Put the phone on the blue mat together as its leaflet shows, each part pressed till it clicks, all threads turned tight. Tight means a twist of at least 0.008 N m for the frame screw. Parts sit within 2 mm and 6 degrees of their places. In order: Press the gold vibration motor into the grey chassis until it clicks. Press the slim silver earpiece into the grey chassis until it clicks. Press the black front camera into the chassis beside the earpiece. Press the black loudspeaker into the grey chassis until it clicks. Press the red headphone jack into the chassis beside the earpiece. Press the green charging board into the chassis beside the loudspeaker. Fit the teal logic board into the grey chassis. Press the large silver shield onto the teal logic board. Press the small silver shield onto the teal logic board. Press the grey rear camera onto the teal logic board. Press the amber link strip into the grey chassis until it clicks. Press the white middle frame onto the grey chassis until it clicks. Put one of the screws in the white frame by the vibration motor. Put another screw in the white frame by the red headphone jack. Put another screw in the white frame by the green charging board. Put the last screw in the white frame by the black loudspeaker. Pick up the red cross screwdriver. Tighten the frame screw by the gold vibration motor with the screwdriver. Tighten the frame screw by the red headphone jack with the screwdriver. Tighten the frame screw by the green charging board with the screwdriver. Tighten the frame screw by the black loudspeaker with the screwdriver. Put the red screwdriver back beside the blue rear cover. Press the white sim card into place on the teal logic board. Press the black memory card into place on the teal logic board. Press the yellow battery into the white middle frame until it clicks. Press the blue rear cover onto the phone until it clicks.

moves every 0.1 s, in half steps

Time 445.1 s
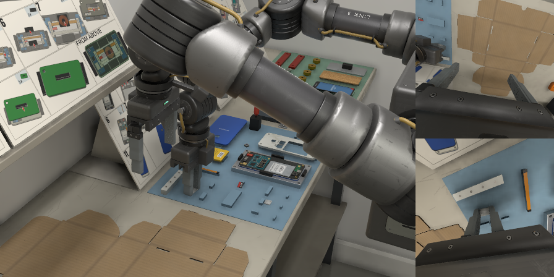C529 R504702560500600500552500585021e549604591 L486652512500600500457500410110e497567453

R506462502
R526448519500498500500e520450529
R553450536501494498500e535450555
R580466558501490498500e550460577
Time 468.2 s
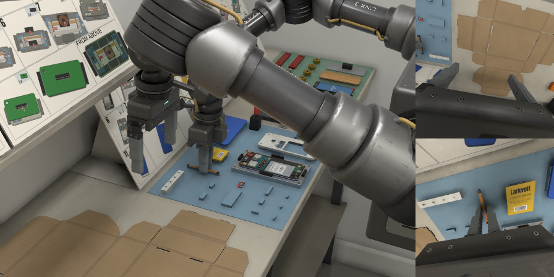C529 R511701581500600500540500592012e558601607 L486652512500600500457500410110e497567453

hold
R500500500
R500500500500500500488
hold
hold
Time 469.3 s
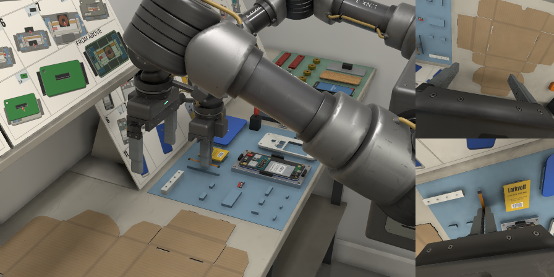C529 R512696581500600500540500592005e559598608 L486652512500600500457500410110e497567453

R584464512
R615478517e567474570
R630492521e572480570
R636500521
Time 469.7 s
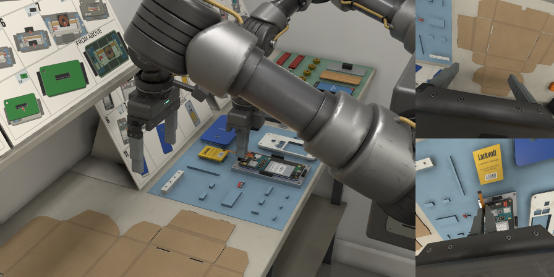C529 R536692585499600500540500592005e571592621 L486651512500600500457500410110e497567453

R633502518
R619506515
R599514514
R560524508
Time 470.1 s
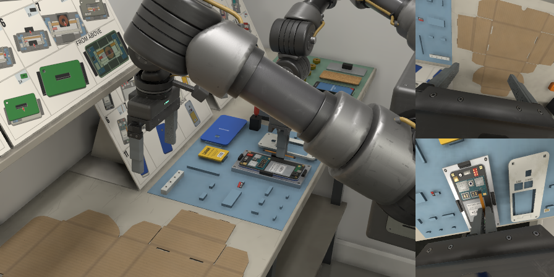C529 R558694588500600500540500592005e585594632 L486651512500600500457500410110e497567453

R526528503
R504520501
hold
hold
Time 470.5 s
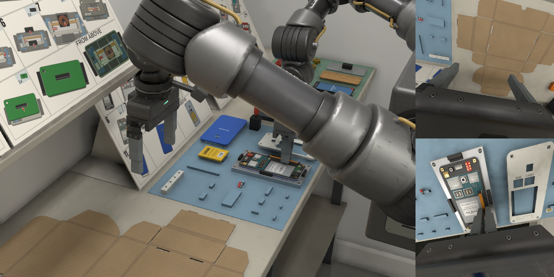C529 R560697588500600500540500592005e587597633 L486652512500600500457500410110e497567453

hold
hold
hold
hold
R500504497
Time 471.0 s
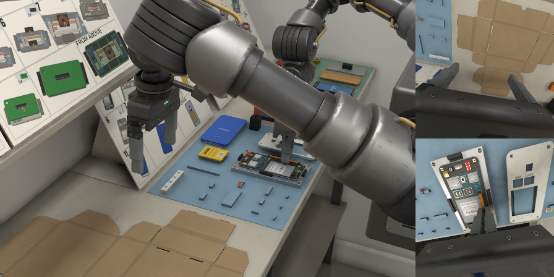C529 R560697588500600500540500592005e587597633 L486652512500600500457500410110e497567453

R500508497
R501508498
hold
hold
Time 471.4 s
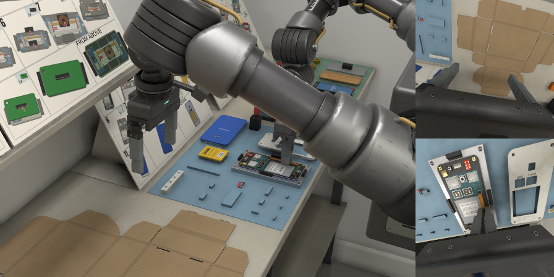C529 R560698588500600500540500592005e586598633 L486652512500600500457500410110e497567453

R500500500500500500510
R500500500500500500507
hold
hold
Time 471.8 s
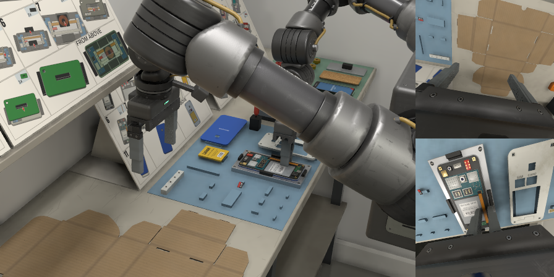C529 R560698588500600500540500592014e586598633 L486652512500600500457500410110e497567453

hold
hold
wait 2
R500494500
R500490500e500484497
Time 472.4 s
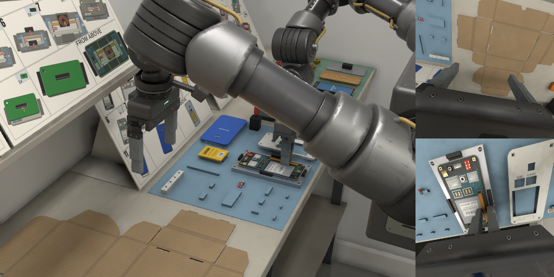C529 R560698588500600500540500592012e586598633 L486652512500600500457500410110e497567453

R496490502e500486497
R493496502
R493500502
hold
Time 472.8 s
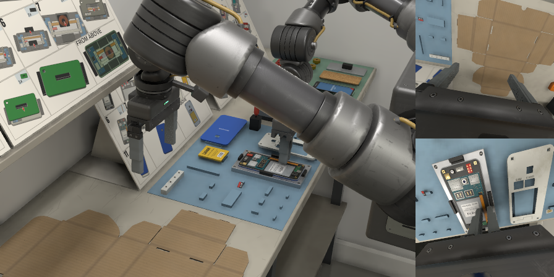C529 R559697588500600500540500592012e586596633 L486652512500600500457500410110e497567453

R500500500
R500498500500500500488
hold
hold
hold
